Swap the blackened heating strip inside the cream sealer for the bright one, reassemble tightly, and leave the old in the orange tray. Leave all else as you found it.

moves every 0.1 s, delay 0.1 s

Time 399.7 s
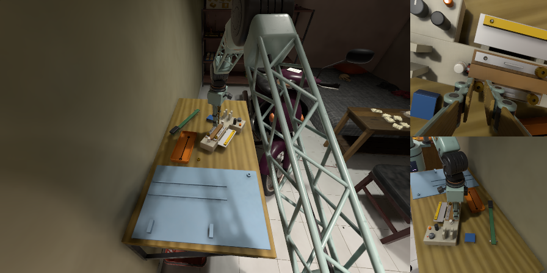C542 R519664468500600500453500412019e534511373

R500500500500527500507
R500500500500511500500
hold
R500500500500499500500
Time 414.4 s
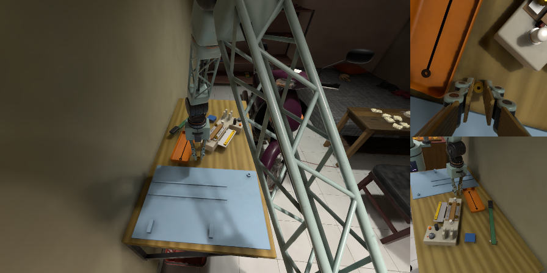C542 R491676405500600500599500512019e512489350

R514464520500465500500
R518470526499464500500
R521477529499464499500
R523483532500464499500
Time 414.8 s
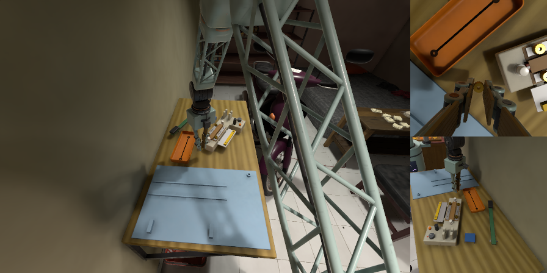C542 R497661413499600500580501560019e519483346

R524487532501464500500
R524491533501463500500
R524494533501463500500
R524495533502463499500
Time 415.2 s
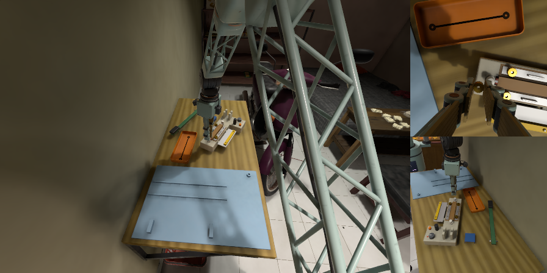C542 R506655427499600499537502593019e527484350

R524497533502463499500
R524499534502463500500
R525502534501464500500
R525502534502464500500
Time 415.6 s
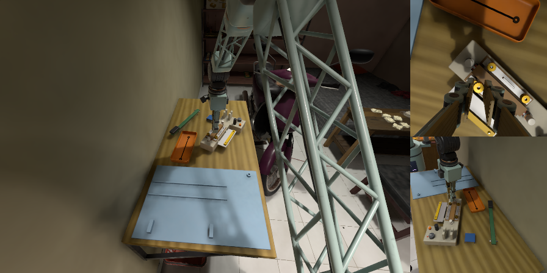C542 R516654441500600499483501599019e533490356

R525505534502464500500
R524509533502463499500
R521512529502463499500
R514512519502465500500
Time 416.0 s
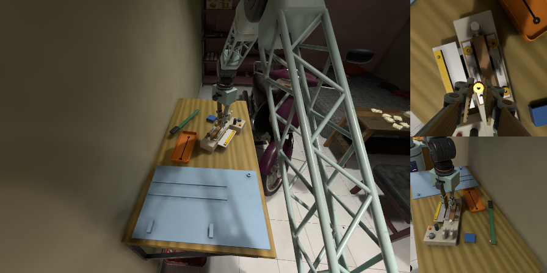C542 R527656455499600498434501575019e539498364

R507509510502470500500
R502506503502482500500
hold
hold
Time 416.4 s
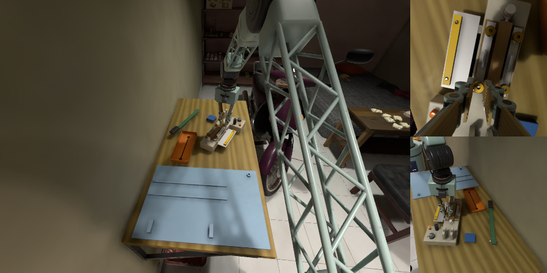C542 R531660461500600499409500542019e541503368

hold
R500503500
R500505500
R500507500
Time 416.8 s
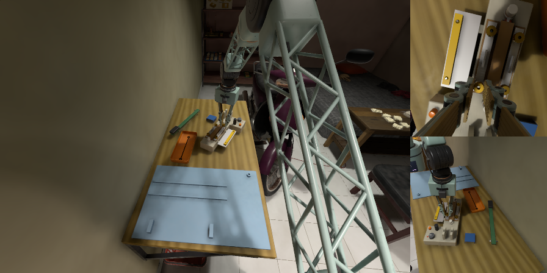C542 R531660461500600500409500541019e541503368

R500507500
R500507500
R499506500
R500503500
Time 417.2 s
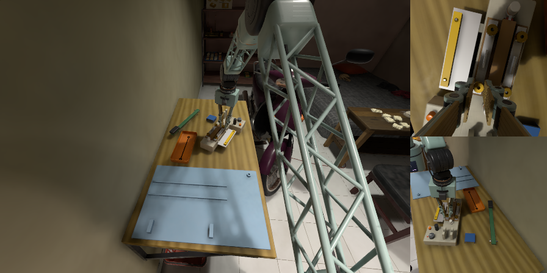C542 R531663461500600500409500541019e541505370

R500501500499502499500
R500502500500517500500
R500502500500533500500
R500502500500541500500
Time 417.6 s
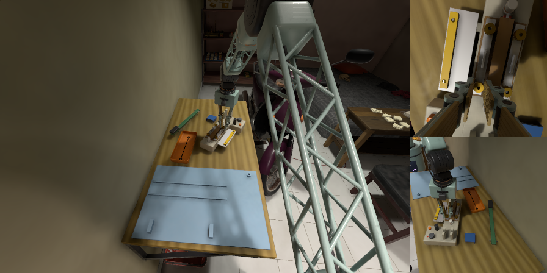C542 R531664461500600500413500550019e541505370

R500502500500542500500
R500502500500542500500
R500502500499542500500
R500501500500542500500
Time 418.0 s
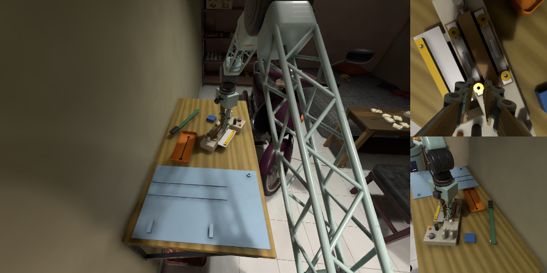C542 R531664461500600500458500591019e541505370

R500501500500542500500
R500501500500542500500
R500501500500542501500
R500501500500542501500
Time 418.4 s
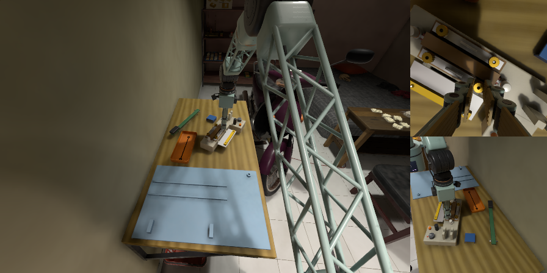C542 R531664461500600500519500598019e541505370

R501501500500541500500
R500501500500541500500
R500501500499542500500
R500501500500542500500
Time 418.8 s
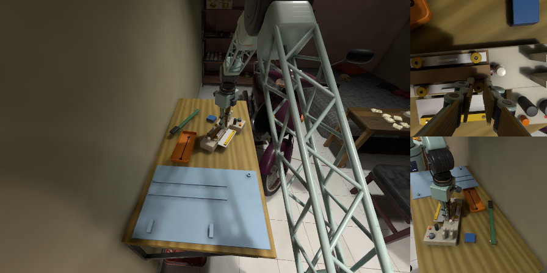C542 R531664461500600500573500569019e541505370

R500501500500541500500
R500501499500541501500
R500501500500542500500
R500501499500542500500
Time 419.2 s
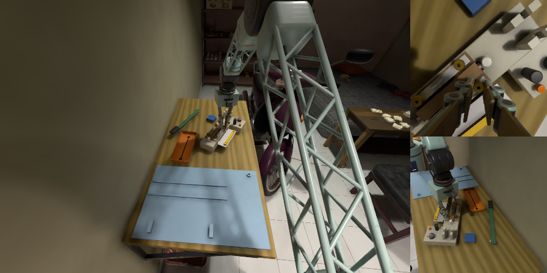C542 R531664461500600500599500513019e541505370

R500501499500542501500
R500501499500541501500
R500501500499541500500
R500501500499541500500
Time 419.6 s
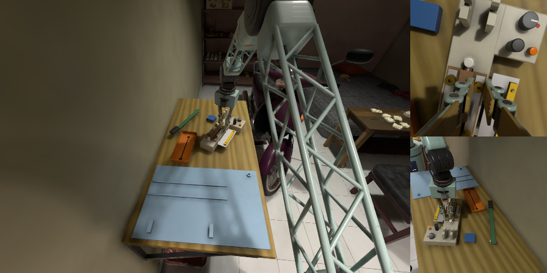C542 R531664461500600501588500453019e541505370

R500501499500542500500
R500501499500542500500
R500501500500541500500
R500501500500541501500
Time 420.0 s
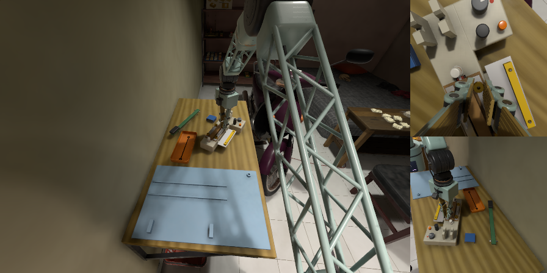C542 R531664461501600500544500410019e541505370

R500501500500542501500
R500501500500542500500
R500501500500542500500
R500501500500541500500
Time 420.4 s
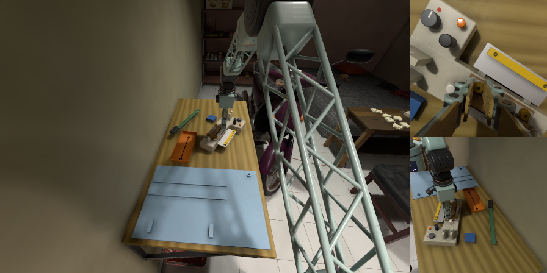C542 R531664461500600500483500401019e541505370

R500501500500541500500
R500501500500542500500
R500501500500534501510
R500501500500517500507
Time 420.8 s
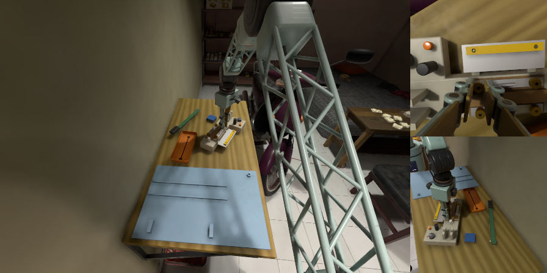C542 R531664461500600500429500430019e541505370

hold
R499500500500500500500
R500500500500492500500
R500500500500476500500
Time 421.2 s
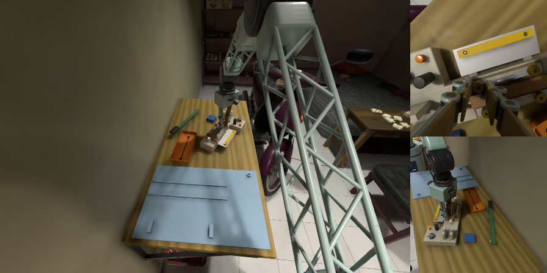C542 R531665461500600500419500442026e541505370

R500500500500463500500
R500500500500458500500
R500500500500458500500
R500500500500458500500
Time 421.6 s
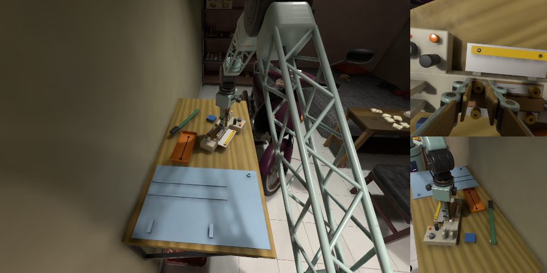C542 R531665461500600500454500411026e541505370

R500499500500458500500
R500499500500459500500
R500500500500459500500
R500500500500458500500
